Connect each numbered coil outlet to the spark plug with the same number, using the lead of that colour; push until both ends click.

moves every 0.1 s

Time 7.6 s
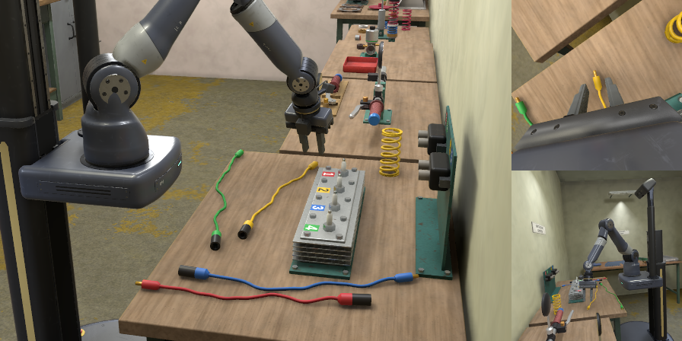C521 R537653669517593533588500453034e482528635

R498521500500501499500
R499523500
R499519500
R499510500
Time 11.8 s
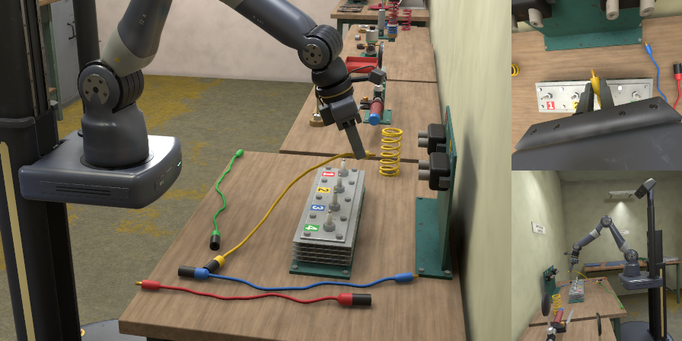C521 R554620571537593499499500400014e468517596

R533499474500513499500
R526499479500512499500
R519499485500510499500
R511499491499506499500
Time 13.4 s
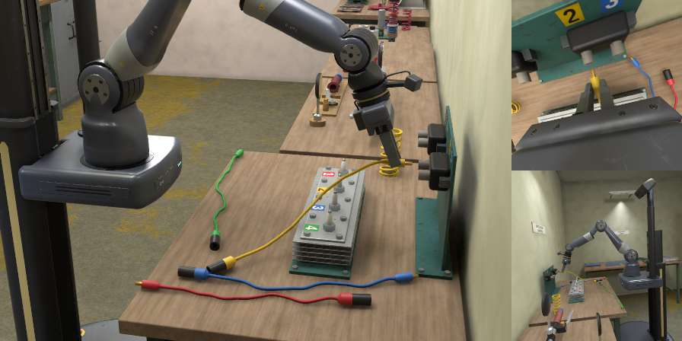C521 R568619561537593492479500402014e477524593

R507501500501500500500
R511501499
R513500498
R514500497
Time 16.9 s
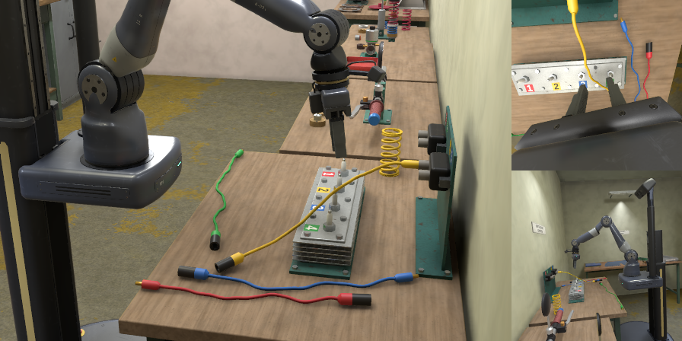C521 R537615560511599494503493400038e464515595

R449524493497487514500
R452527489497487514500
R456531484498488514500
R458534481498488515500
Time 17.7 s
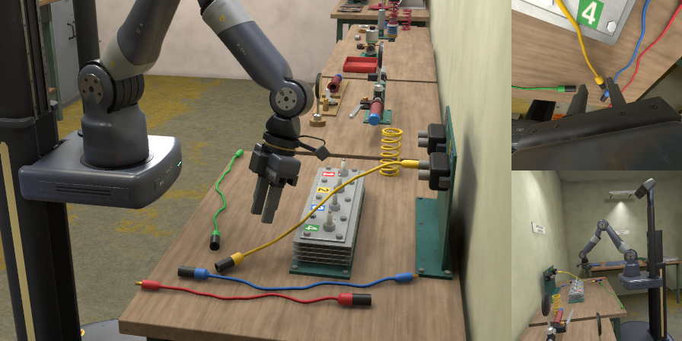C521 R500643545474595484542496409038e469522584

R468528482498490511500
R474523486498492509500
R483515491498495506500
R492507495499498503500
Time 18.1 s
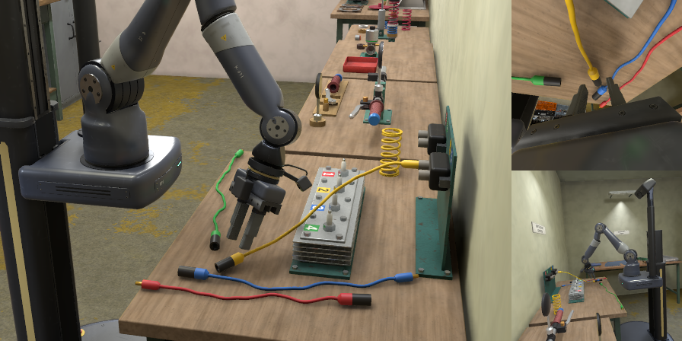C521 R490652540465591479552500414038e473527579

R497502498500499501500
hold
hold
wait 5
R496505499499501501500
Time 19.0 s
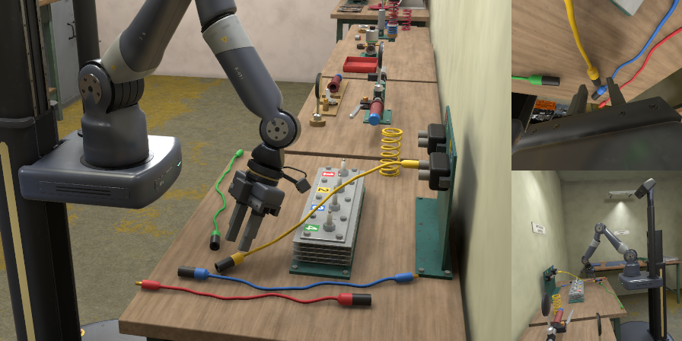C521 R490652540465591479552500415038e473528578

R492511498498501502500
R491519497498501503500
R493522498498501502500
R496518499
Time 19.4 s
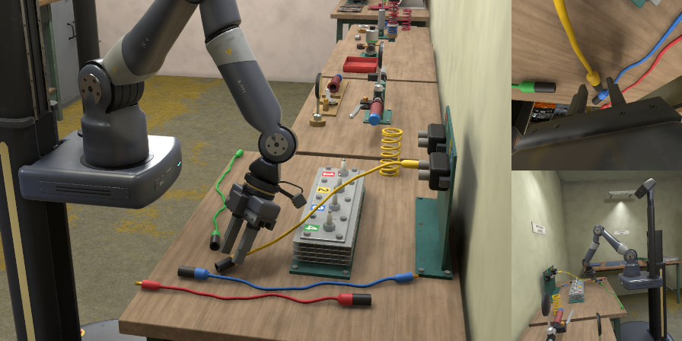C521 R487660539461589477551500414038e477533575

R498511501
hold
R500501500
hold
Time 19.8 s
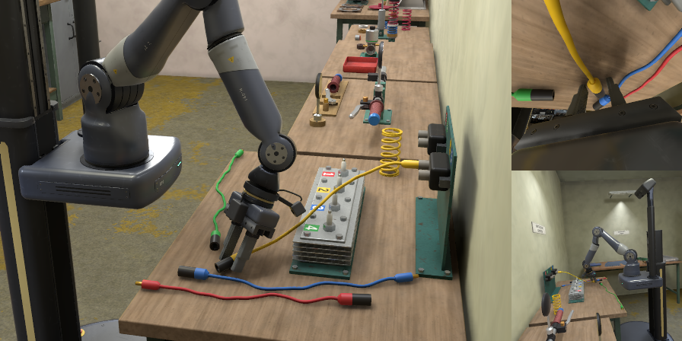C521 R487663539461589476551499414038e478535574

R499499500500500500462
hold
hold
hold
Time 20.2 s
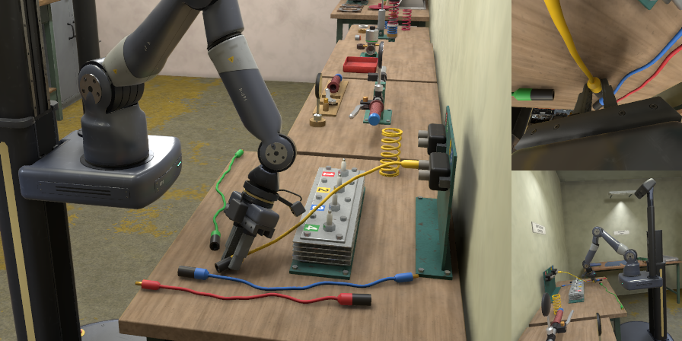C521 R487663539461589476551499414020e478535574

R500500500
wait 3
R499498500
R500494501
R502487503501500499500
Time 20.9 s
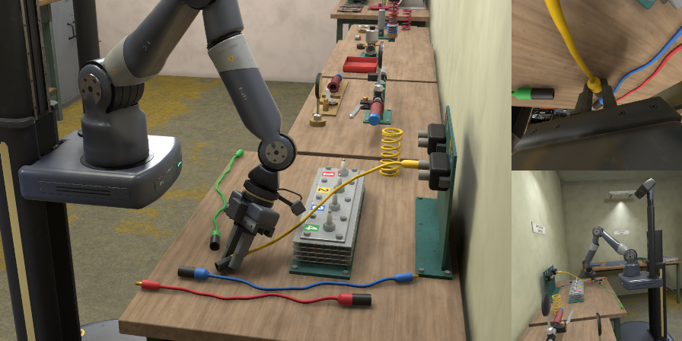C521 R487662539461589476551499414019e478534574

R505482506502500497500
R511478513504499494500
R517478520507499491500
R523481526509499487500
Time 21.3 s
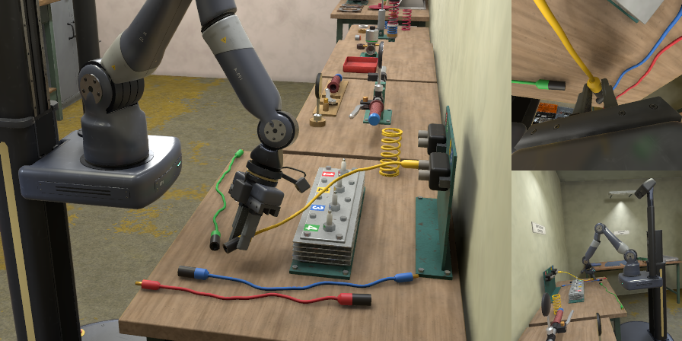C521 R492653544469593482552500414021e473527579

R527483529510499485500
R529483532511499484500
R529484532511499484500
R530484532511499484500
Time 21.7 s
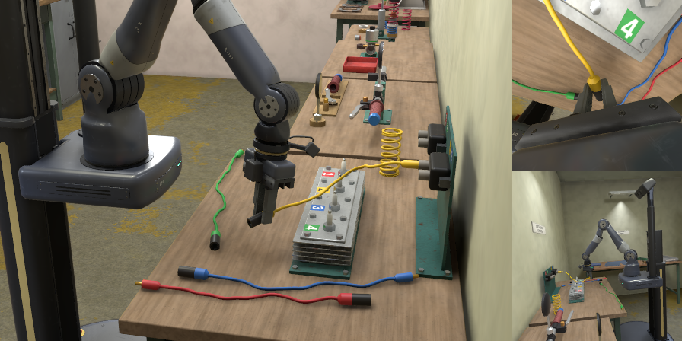C521 R504646557492600496553501415020e467520586

R529484533511498484500
R529484532511498484500
R530483532512499484500
R529483532512499484500
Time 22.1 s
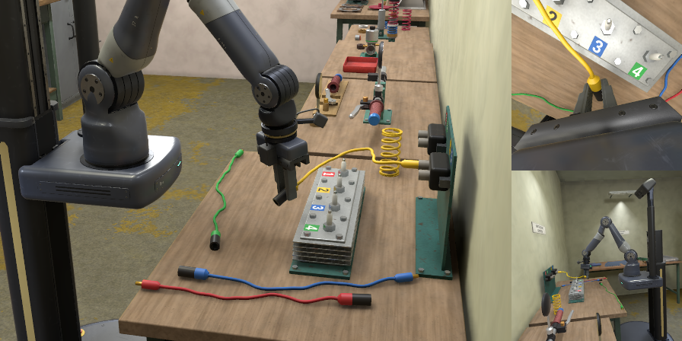C521 R517639571515598512556501417020e463516590

R529484533512499484500
R529483533511499483500
R530483532511498483500
R529485530511498484500
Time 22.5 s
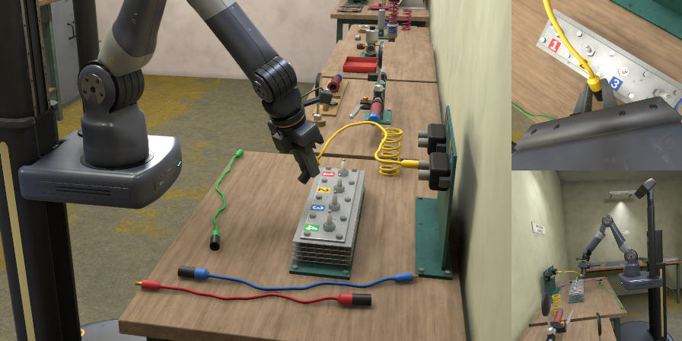C521 R530632585537589527558501418020e461514593

R528487528512499484500
R526492524512499484500
R524497518511498484500
R521501511510498486500
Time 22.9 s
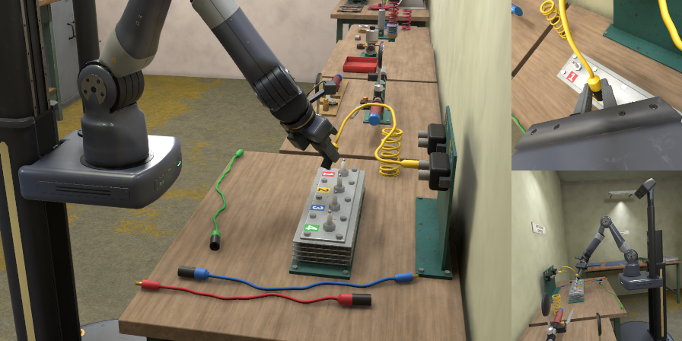C521 R542628595555573541560500420020e466517592

R516503505508499489500
R510502502505500493500
R504501501503500496500
hold
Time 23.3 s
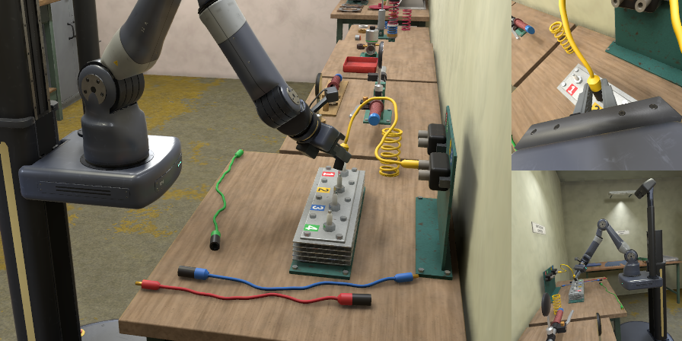C521 R547629597562562548561500421020e471521589

hold
hold
R499500500502500497500
R499500500505500494500
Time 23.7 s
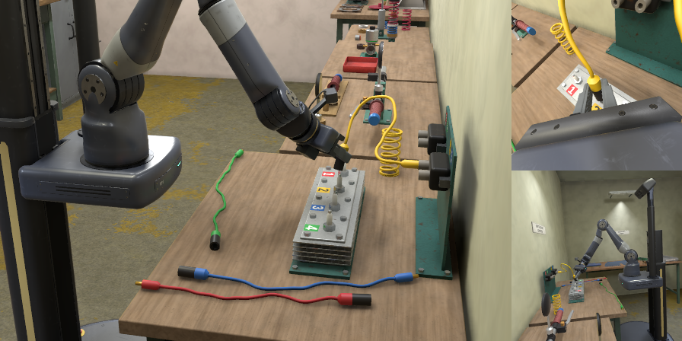C521 R547629597564560548561499421020e471522588

R499501500508500490500
R499501501510500487500
R500502500510500486500
R500503500509500488500
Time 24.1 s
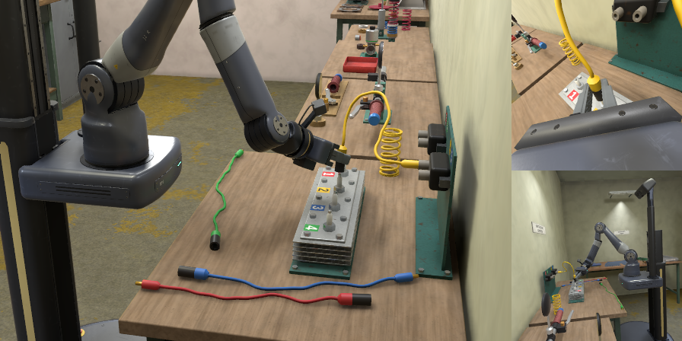C521 R547630597572542555561499421020e476528581

R499507499506500493500
R499510500502500497500
R499512500
R499513500
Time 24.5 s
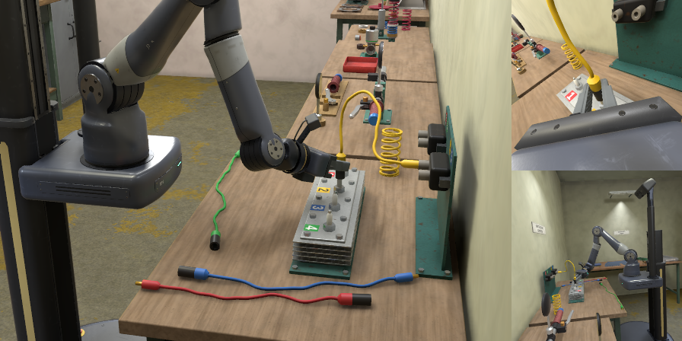C521 R547634597575534557561499421020e480535577

R500514500
R500514501500500501500
R500514501499500502500
R500516501
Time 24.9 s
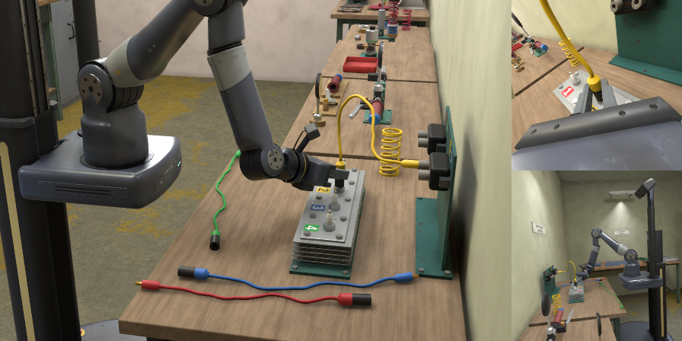C521 R546639597575533557561499421020e482539575

R501516501498500503500
R501518501
hold
hold
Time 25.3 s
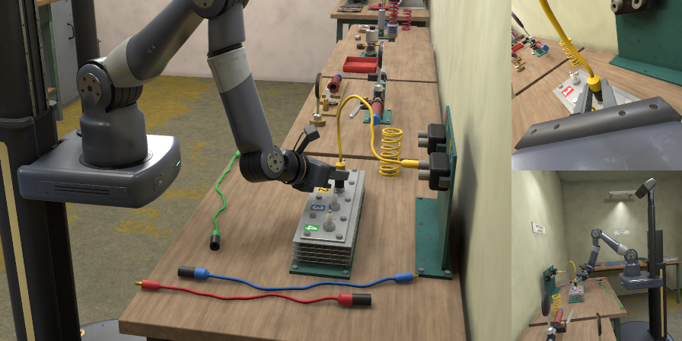C521 R546639597575532558561499421020e483539575

R500511501498501502500
R500504500499500501500
R500501500500500501500
R499499500
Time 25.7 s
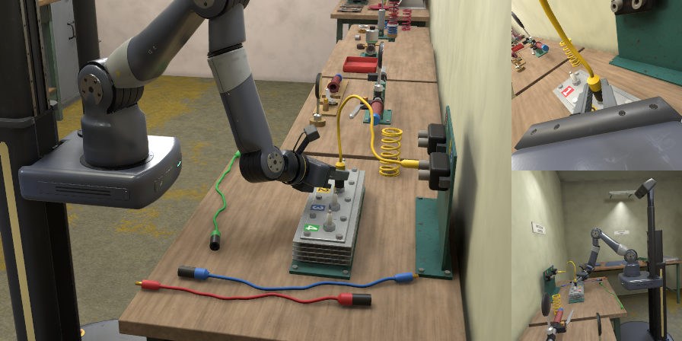C521 R546639597575532558561499421020e482539575

R499498500
hold
hold
R499498500500500500512
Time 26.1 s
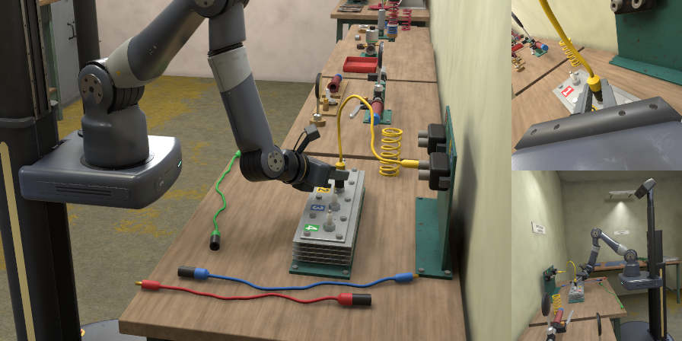C521 R546639597575533558561499421020e482539575

hold
hold
hold
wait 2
R497499498
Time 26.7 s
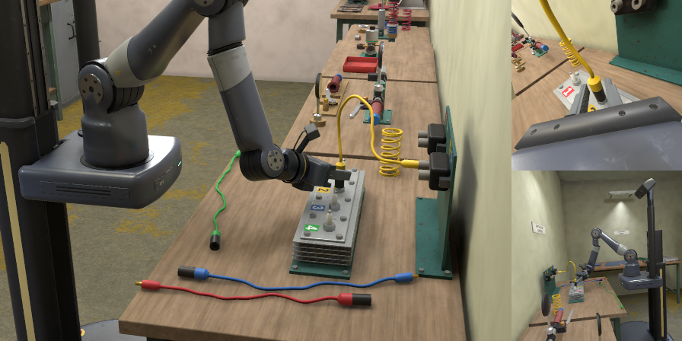C521 R546638597575533558561499421032e482538575

R494497496
R487494490
R479491483
R475486476499501501500
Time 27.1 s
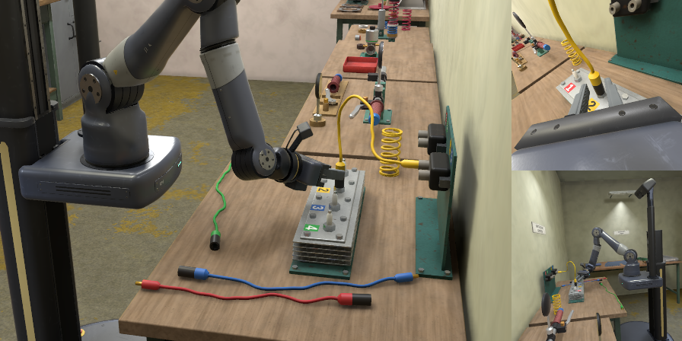C521 R541636592575533557561499421032e478536572

R475482470498502503500
R480478465497503506500
R486476460496504509500
R491474457494505512500
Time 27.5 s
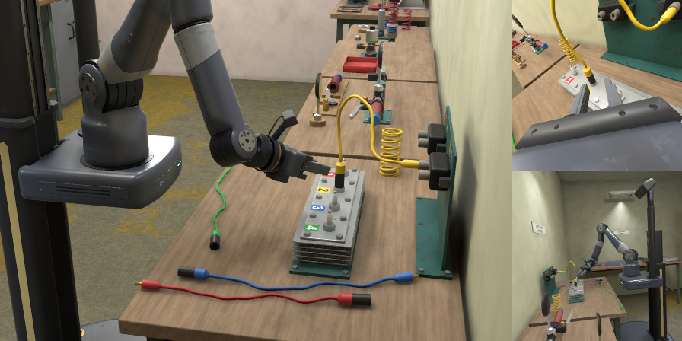C521 R532627577574542552557501418032e464526571

R495474456494506513500
R501481457493507513500
R508492459493507513500
R518507464494507513500
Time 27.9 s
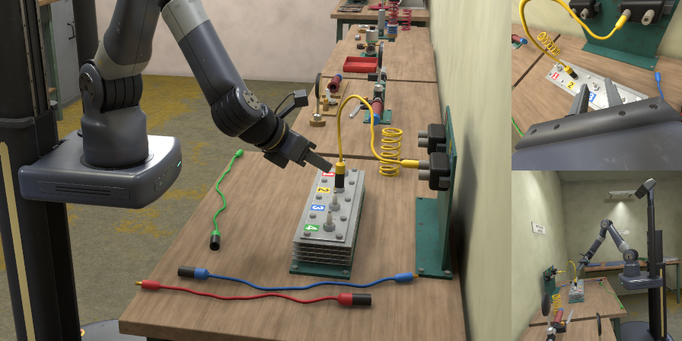C521 R533619558569560541549503413032e456519575

R526521469494507513500
R532529471493507513500
R534532472493506513500
R534533472494507513500
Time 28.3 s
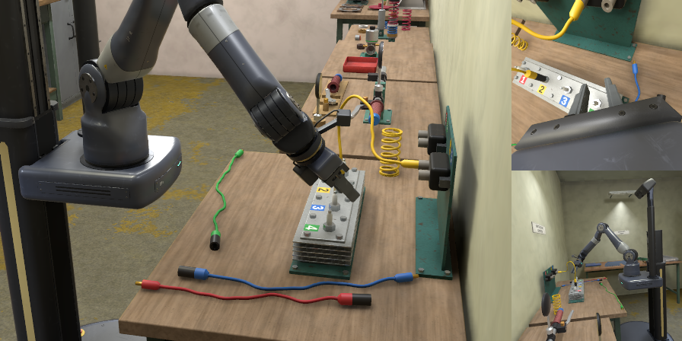C521 R545631545558576528540504408032e467528571

R534533472494507513500
R533532472493507512500
R532532473493507512500
R528528477494506511500
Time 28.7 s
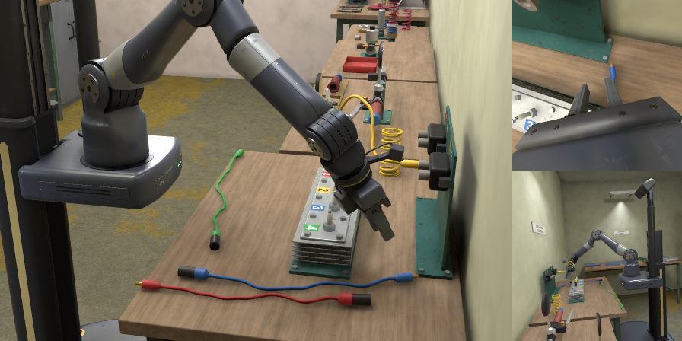C521 R560645532545588515530502404032e480544566

R522522482495505509500
R514514488497503506500
R507506494
R502502498499501501500
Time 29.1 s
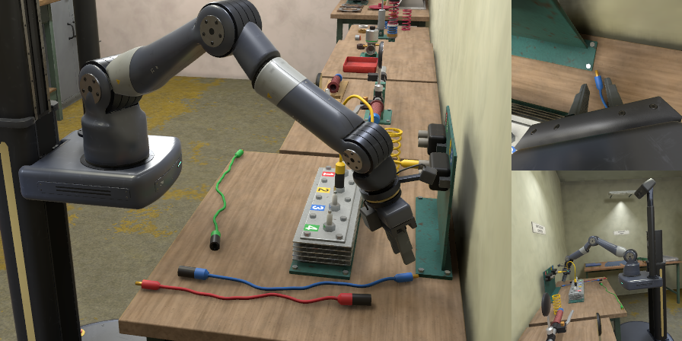C521 R567651527536593510525500403032e487555565

hold
hold
hold
R499505500500501499500
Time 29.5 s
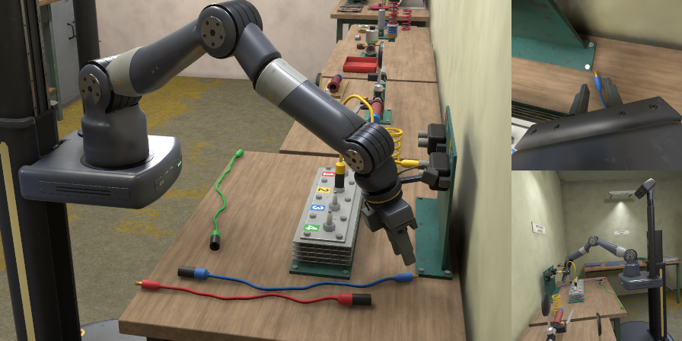C521 R567652526536593509524499403032e487555565

R499512501500502499500
R499520501501502499500
R499524501
R499519500500501500500
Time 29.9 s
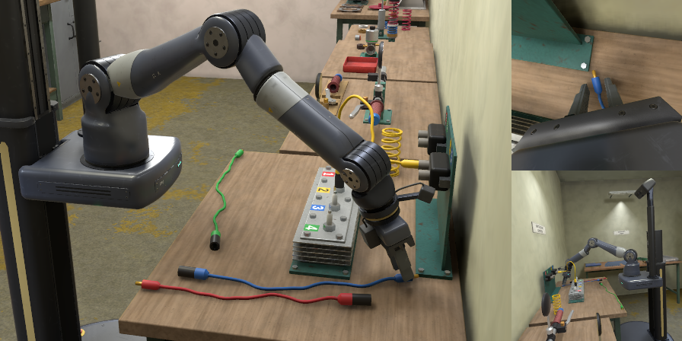C521 R567661527537592509522500402032e488559564

R499511500
hold
R499500501
R499499501500500500469
